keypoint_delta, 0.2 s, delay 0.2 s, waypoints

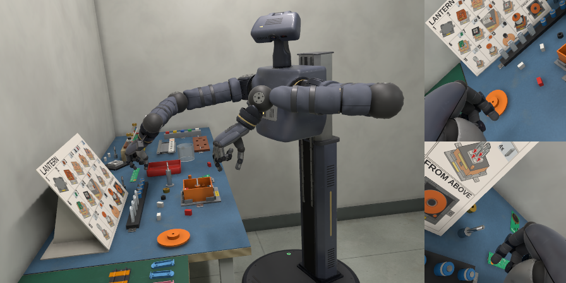R -328 462 1417, 9 94 33, -97 0 26, 18, tips 15 24 124, 16 70 125, 6 44 74, -10 40 66, -21 39 59. L 17 364 1053, 0 100 0, 100 0 -1, 22, tips 15 -21 124, 15 -74 126, 6 -43 74, -10 -40 66, -21 -39 59. Base. Camera 555, -2 26 97, 100 9 0

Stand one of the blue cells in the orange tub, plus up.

R497552508495500502504500500t500500500i500500500m500500500r500500500l500500500 L500500500505501500496501499t500500500i500500500m500500500r500500499l500500500 B500500500
